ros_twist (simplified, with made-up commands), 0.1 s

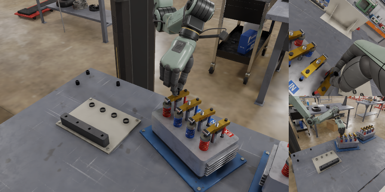R 655 -250 201, 2 -2 -100, 33 -94 3, 4, tips 19 40 149, 22 71 151, 8 54 85, -14 50 75. Base. Camera 1205 -687 703, -69 39 -61, 50 87 -1

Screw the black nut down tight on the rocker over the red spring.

twist: {linear: {x: 0.000, y: 0.000, z: 0.000}, angular: {x: 0.00, y: 0.00, z: 0.00}}
gripper: {position: 0.008}
thumb: {thumb_x: 0.004, thumb_y: -0.031, thumb_z: 0.001}
index: {index_x: 0.001, index_y: 0.023, index_z: 0.001}
middle: {middle_x: 0.000, middle_y: 0.000, middle_z: 0.000}
ring: {ring_x: 0.000, ring_y: 0.000, ring_z: 0.000}
cmd_vel: {linear: {x: 0.000, y: 0.000}, angular: {z: 0.00}}
